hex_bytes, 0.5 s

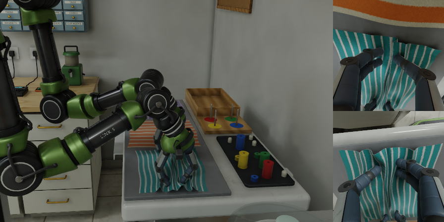R 34 483 789, -3 100 0, -99 -3 -11, 28, tips 0 -23 146, 12 22 147, -12 22 146. L 21 482 964, -2 100 -1, 99 3 12, 19, tips 0 18 145, 12 -18 146, -12 -18 147. Base. Camera 513, 1 34 94, 100 -2 0

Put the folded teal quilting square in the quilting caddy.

800800800800800800DFC8008567ED8007C67F78007C27F28007EB81C800800800F538007667C180086C7D480087B7D2800800800
